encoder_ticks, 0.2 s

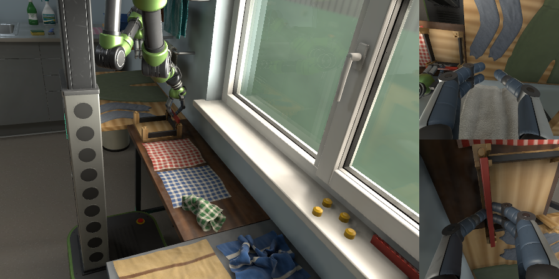R joints -63 22 54 -33 -63 -105, 349 220 97, -13 -1 -99, -99 0 13, 3, tips 0 -10 144, 12 10 146, -12 10 146. L joints 52 -20 140 -23 -87 -148, 217 470 337, 0 0 -100, 0 100 0, 16, tips 0 18 146, 12 -15 146, -12 -15 146. Torso joints 824. Base. Camera -200 -1259 822, 41 78 -48, 91 -41 10
1333,2295,2658,1674,1327,849,3,0,-10,144,12,10,146,-12,10,146,2645,1824,3644,1786,1057,359,16,0,18,146,12,-15,146,-12,-15,146,824,0,0,2048

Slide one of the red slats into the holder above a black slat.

1332,2302,2633,1669,1343,860,0,0,15,130,12,-15,132,-12,-15,132,2645,1824,3644,1786,1057,359,16,0,17,145,12,-16,147,-12,-16,147,824,0,0,2048
